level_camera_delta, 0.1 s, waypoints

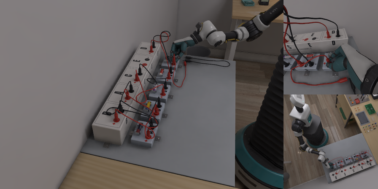R 157 705 1163, -36 70 -61, -86 0 51, 1, tips 17 36 125, 16 59 127, 7 45 63, -10 43 56, -22 42 51. Base. Camera 1576, -1 63 78, 100 2 0

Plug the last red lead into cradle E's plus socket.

R500498500500499500512t499490500i499508499m500499503r500499503l500498503 B500500500
